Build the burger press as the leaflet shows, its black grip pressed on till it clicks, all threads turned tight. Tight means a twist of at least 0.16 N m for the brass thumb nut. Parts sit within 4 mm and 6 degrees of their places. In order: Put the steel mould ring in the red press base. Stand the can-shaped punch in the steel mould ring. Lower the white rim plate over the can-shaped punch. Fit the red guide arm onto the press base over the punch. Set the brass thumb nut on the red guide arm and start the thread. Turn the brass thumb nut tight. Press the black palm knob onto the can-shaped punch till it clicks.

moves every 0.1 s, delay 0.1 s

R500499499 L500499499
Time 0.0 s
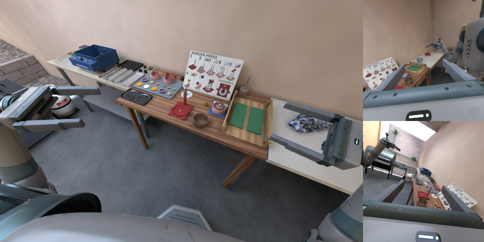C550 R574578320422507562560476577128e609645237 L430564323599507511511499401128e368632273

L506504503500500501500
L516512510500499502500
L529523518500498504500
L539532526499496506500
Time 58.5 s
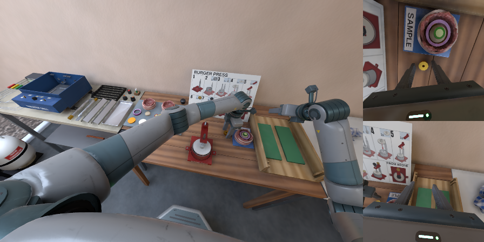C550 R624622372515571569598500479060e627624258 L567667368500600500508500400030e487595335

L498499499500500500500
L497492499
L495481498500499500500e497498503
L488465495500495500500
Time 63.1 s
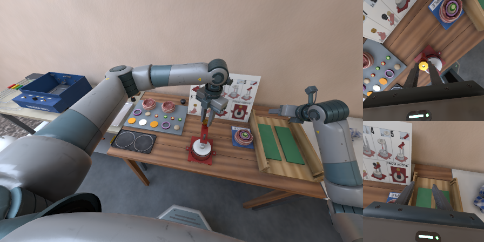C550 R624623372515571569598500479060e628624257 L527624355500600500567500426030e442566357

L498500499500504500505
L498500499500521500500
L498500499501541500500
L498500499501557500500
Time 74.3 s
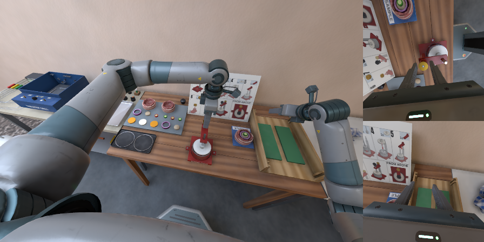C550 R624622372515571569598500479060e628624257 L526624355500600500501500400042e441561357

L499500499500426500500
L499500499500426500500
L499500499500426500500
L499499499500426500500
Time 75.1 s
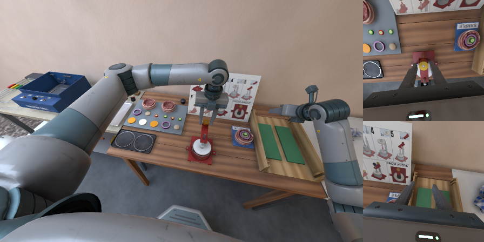C550 R624622372515571569598500479060e628624257 L527624355500600500600500497042e442564357

L499499499500425499500
L498499499500425500500
L498499499500429500500
L498499499500449500500
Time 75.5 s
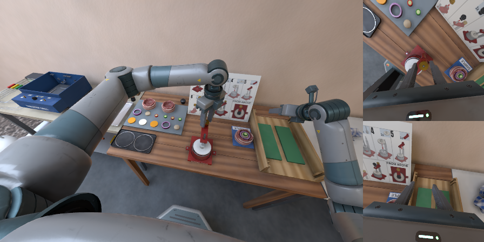C550 R624622372515571569598500479060e628624257 L527624355500600500562500578042e442567357

L499499499500471500500
L499499499
hold
hold
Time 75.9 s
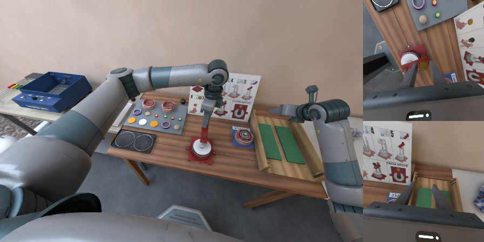C550 R624622372515571569598500479060e628624257 L527624355500600500541500591042e442568356

hold
L499499499500523500484
L499499499500546500500
L498499498500565500500
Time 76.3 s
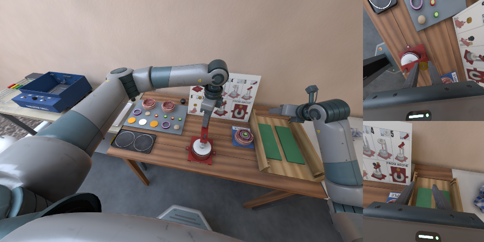C550 R624622372515571569598500479060e628624257 L527624355500600500557500582031e442567356

L498499498500572500500
L498499498500574500494
L498499498500574500500
L498499498500574500500
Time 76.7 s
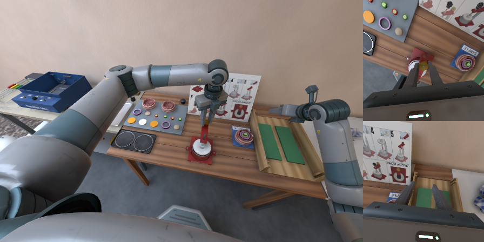C550 R624622372515571569598500479060e628624257 L527624355500600500599500517031e441565357

L498499498500574500500
L498499498500575500500
L498499498500575500500
L498499498501574500500
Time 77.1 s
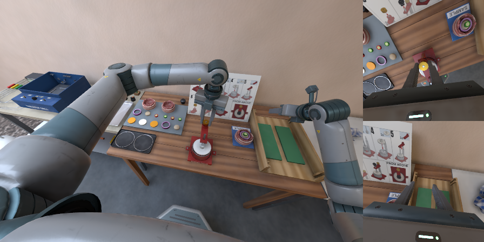C550 R624622372515571569598500479060e628624257 L527624355500600500579500439031e441563357

L498499498501574500500
L498499498501574500500
L498499498500575501500
L498499498500575501500
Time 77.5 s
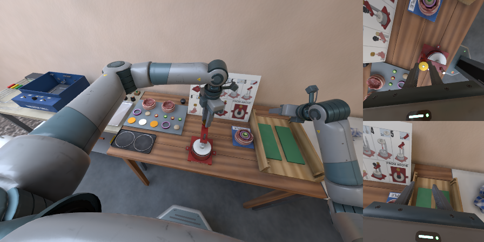C550 R624622372515571569598500479060e628624257 L527624355501600500509500400031e441562357

L498499498500574501500
L498499498500574500500
L498499498500574500500
L498499498501575500500
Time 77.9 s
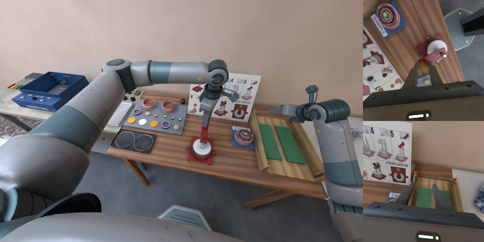C550 R624622372515571569598500479060e628624257 L527624355500600500433500426031e441560357

L498499498501575500500
L498499498501574500500
L498499498500574500500
L498499498500574500500
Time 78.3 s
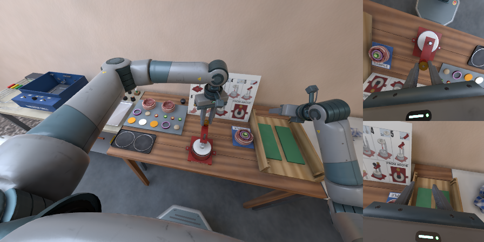C550 R624622372515571569598500479060e628624257 L527624355500600500400500498031e441559357

L498499498500575500500
L498499498500575500500
L498499498500574500500
L498499498500574500500
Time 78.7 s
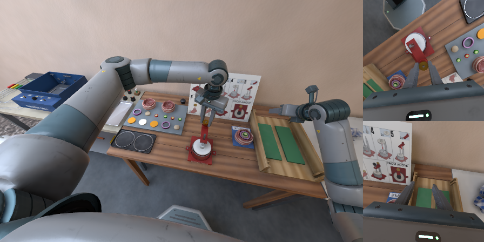C550 R624622372515571569598500479060e628624257 L527624355501600500424500565031e441558357

L498499498500570500500
L498499498500552500500
hold
hold
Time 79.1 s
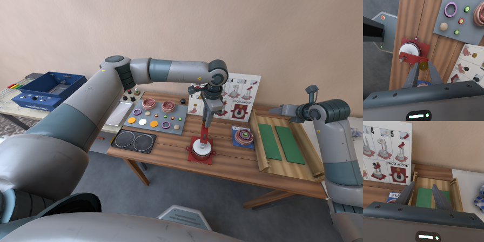C550 R624622372515571569598500479060e628624257 L526624355500600500487500599031e441558357

hold
hold
hold
L499499499
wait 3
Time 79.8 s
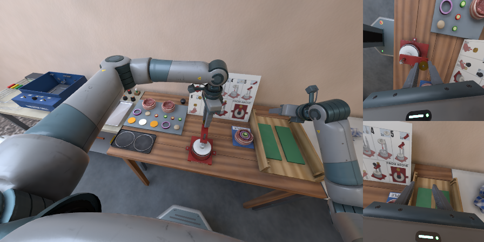C550 R624622372515571569598500479060e628624257 L527624355500600500490500600031e441558357

L498499498500477500511
L498499498500454500500
L498499498500435500500
L499499499500429500500
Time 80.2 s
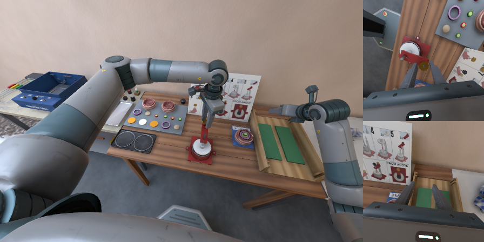C550 R624622372515571569598500479060e628624257 L526624354500600500454500589042e441558357

L499499499500427500500
L499499499500426500500
L499499499500426500500
L499499499500426500500
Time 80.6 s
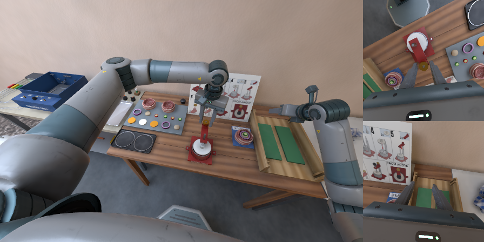C550 R624622372515571569598500479060e628624257 L527624355500600500407500537042e441559357

L499499499500426499500
L498499499500426499500
L498499499500426499500
L498499500500425500500
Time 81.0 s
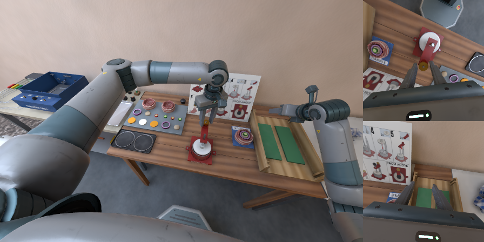C550 R624622372515571569598500479060e628624257 L526624354500600500414500449042e441561357

L499499500499425500500
L499499499499426500500
L499499499500426499500
L499499499500426500500
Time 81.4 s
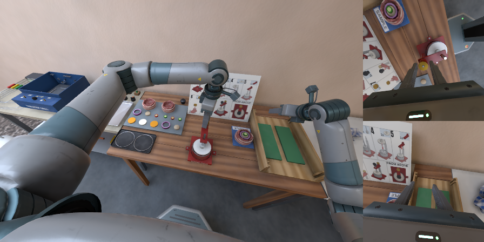C550 R624622372515571569598500479060e628624257 L527624355500600500479500402042e441562357

L499499499500426500500
L499499499500426500500
L499499499500426500500
L498499499500426500500
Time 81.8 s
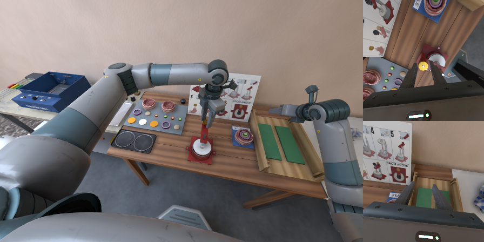C550 R624622372515571569598500479060e628624257 L527624355500600500558500418042e442564357

L498499499500426500500
L498500499500426500500
L499499499500426500500
L499499499500426500500
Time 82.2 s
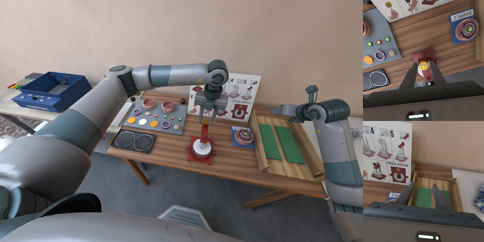C550 R624622372515571569598500479060e628624257 L526624355500600500599500487042e442566357

L499499499500425500500
L499500499500425500500
L499499499500426500500
L499499499500430500500
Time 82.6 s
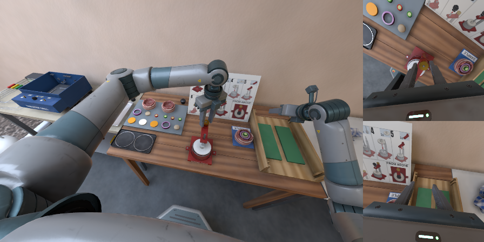C550 R624622372515571569598500479060e628624257 L527624355500600500577500564042e442569356

L499499499500449500500
L499499499500471500500
hold
hold
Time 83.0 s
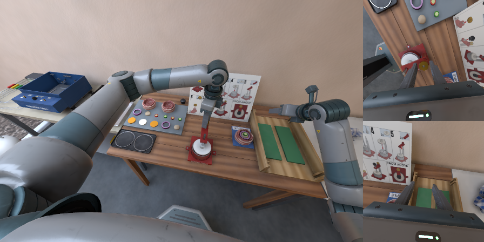C550 R624622372515571569598500479060e628624257 L527624355500600500543500591042e442570356

hold
hold
L498499499500523500485
L498499499500545500500
L499499499500564500500
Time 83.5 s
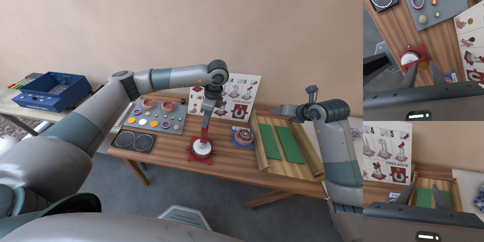C550 R624622372515571569598500479060e628624257 L527624355500600500545500589036e442570356

L498500498501571500500
L498499498500574500500
L498499498500574500493
L498499498500574500504
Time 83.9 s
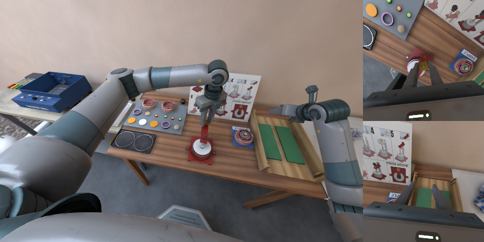C550 R624622372515571569598500479060e628624257 L527624355500600500596500526031e442567356

L498499498500574500500
L498499498500574500500
L498499498500575500500
L498499498500574500500
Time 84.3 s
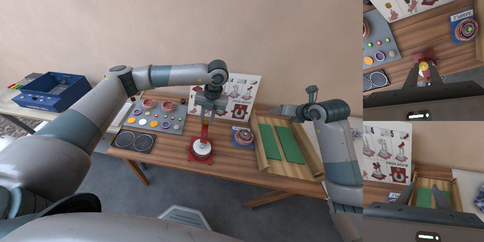C550 R624622372515571569598500479060e628624257 L527624355500600500590500457031e442565357

L498499498501574500500
L498499498501574500500
L498499498501574500500
L498499498500574500500
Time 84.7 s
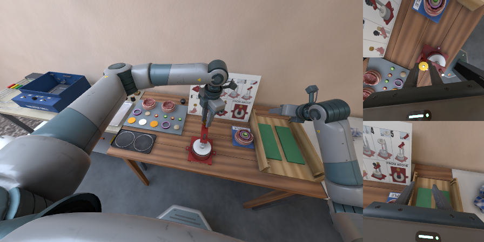C550 R624622372515571569598500479060e628624257 L527624355501600500530500404031e441563357

L498499498500574500500
L498499498501575500500
L498499498501575500500
L498499498501574500500
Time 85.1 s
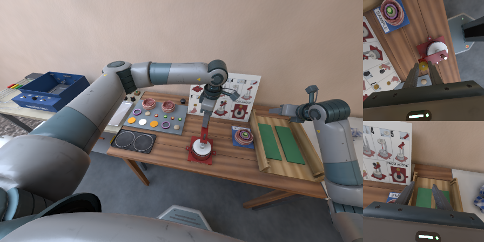C550 R624622372515571569598500479060e628624257 L527624355501600500450500413031e441562357

L498499498501574500500
L498499498501574500500
L498499498501574500500
L498499498500574500500
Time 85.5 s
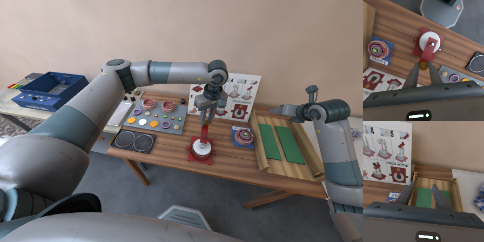C550 R624622372515571569598500479060e628624257 L526624355501600500401501488031e441560357

L498499498500574500500
L498499498500574500500
L498499498500574500500
L498499498501575500500
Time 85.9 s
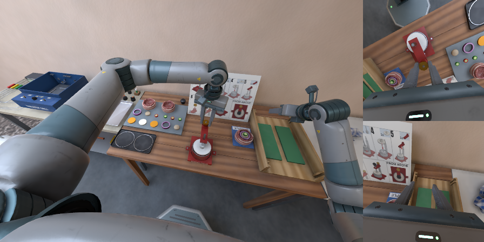C550 R624622372515571569598500479060e628624257 L527624355501600500423501564031e441559357

L498499498501571500500
L498499498501552500500
hold
hold
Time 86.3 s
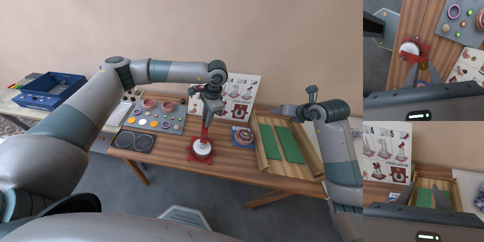C550 R624622372515571569598500479060e628624257 L527624355501600500484500599031e441558357

hold
hold
hold
L499499499500500500500
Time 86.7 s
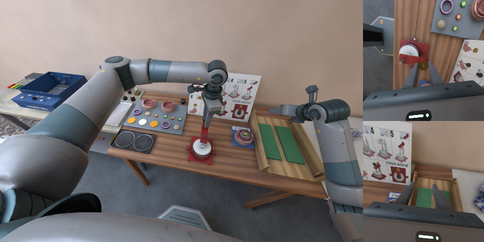C550 R624622372515571569598500479060e628624257 L527624355501600500490500599031e441558357

hold
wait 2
L498499498500477501511
L498499498500454501500
L498499498500435500500
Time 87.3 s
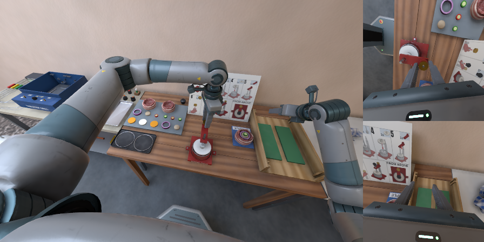C550 R625622372515571569598500479060e628624257 L527624355501600500479500598042e441558357

L499499499500428500500
L498499499500427500500
L499499500500426500500
L499499499500426500500
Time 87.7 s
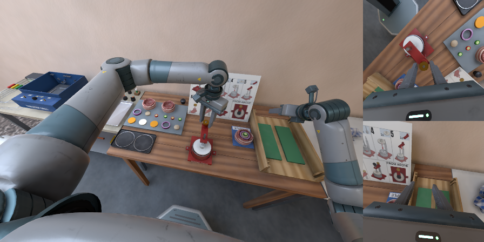C550 R624622372515571569598500479060e628624258 L526624354500600500417500555042e441559357

L499499499500426499500
L499499499500426499500
L498499499500426499500
L498499500499425500500
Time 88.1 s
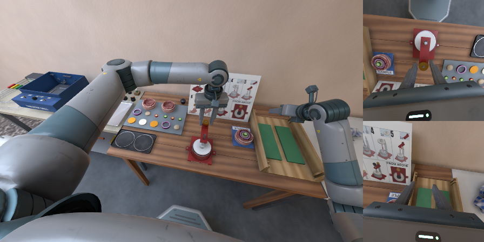C550 R624622372515571569598500479060e628624258 L527624354500600500403500476042e441561357

L499499499499425500500
L499499499499426500500
L499499499500426500500
L499499499500426500500
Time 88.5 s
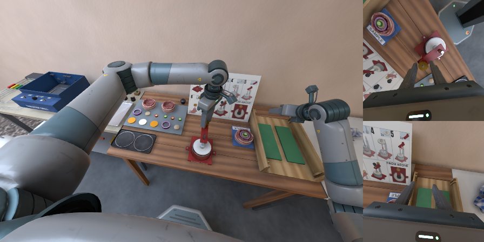C550 R624622372515571569598500479060e628624257 L527624355500600500443500418042e441562357

L499499499500426500500
L499499499500426500500
L499499499500426500500
L499500499500426500500
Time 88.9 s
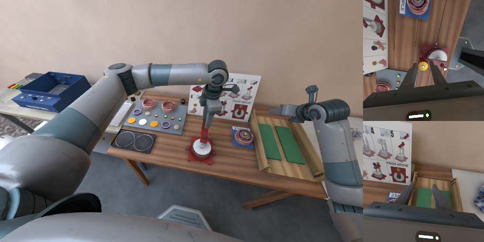C550 R624622372515571569598500479060e628624257 L527624355500600500531500405042e442564357

L498500499500426500500
L498500499500426500500
L498499499500426500500
L499499499500426500500
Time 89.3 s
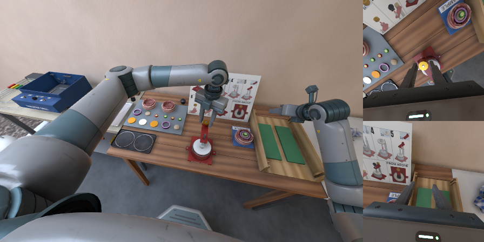C550 R624622372515571569598500479060e628624257 L526625355500600500591500458042e442567357

L499499499500426500500
L499499499500425500500
L499499499500425500500
L499499499500426500500
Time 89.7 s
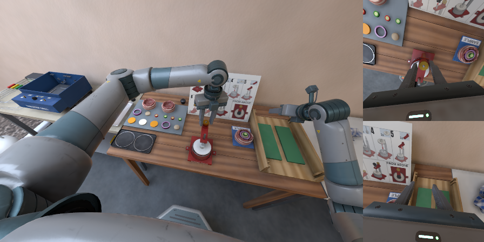C550 R624622372515571569598500479060e628624257 L527624355501600500592500538042e442569356

L499499499500430500500
L499499499500449500500
L499499499500471500500
hold
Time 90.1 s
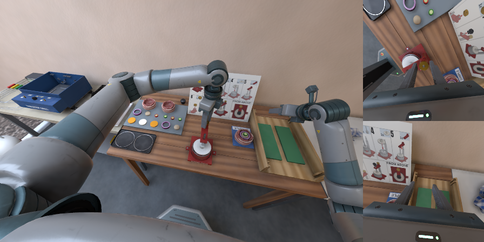C550 R624622372515571569598500479060e628624257 L527624355501600500546500589042e442572356

hold
L498499499500499500500
hold
hold
L499499499
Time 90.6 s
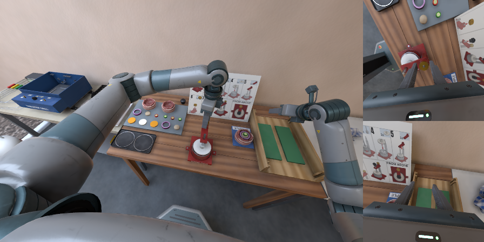C550 R624622372515571569598500479060e628624257 L526624355500600500540500592042e442572356

L499499499500512500484
L499499499500534500500
L499499499500554500500
L498499498500566500500
L498499498500571500500
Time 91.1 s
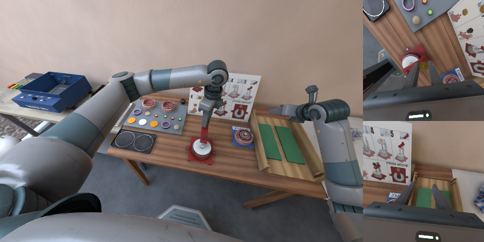C550 R624622372515571569598500479060e628624257 L527624355500600500564500577030e442571356

L498499498500572500494
L498499498501573500500
L498499498501573500500
L498499498500573500500
